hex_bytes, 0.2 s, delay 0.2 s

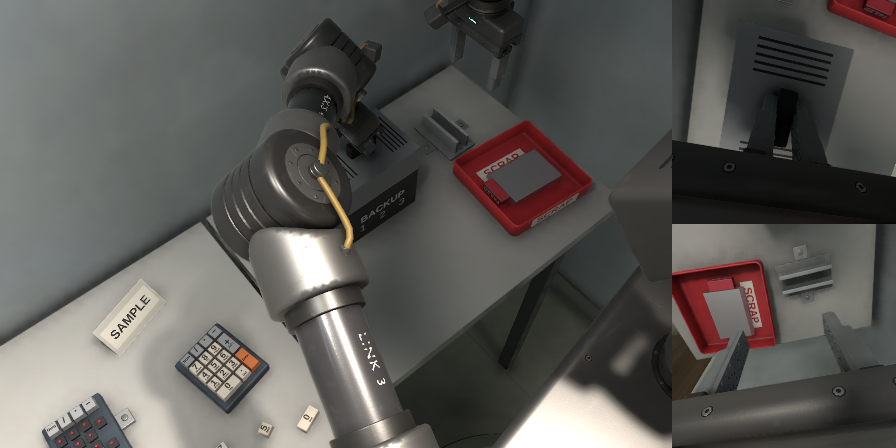R 184 767 787, 0 100 0, -61 0 79, 72. L 5 806 675, 27 94 21, 61 0 -79, 15. Camera 968, -4 84 55, 100 5 0

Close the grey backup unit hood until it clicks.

80080080080080080058181B800789800800800FFF
